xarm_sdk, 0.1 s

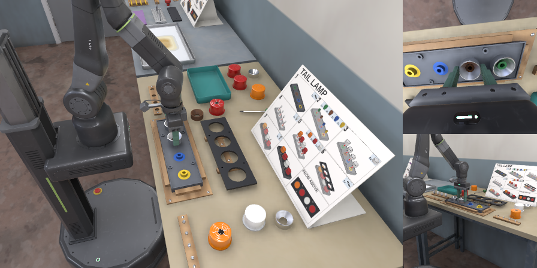R 332 -150 47, 0 0 -100, 1 100 0, 50. Base. Camera 236 -891 760, 18 70 -69, 97 -25 0
arm.set_servo_cartesian([332.1, -150.4, 46.7, 180.0, 0.1, 179.4])
arm.set_gripper_position(386)
base.move(0.0, 0.0, 0.0)

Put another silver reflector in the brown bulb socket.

arm.set_servo_cartesian([331.8, -149.5, 40.3, 180.0, 0.1, 179.4])
arm.set_gripper_position(348)
base.move(0.0, -0.1, 0.0)
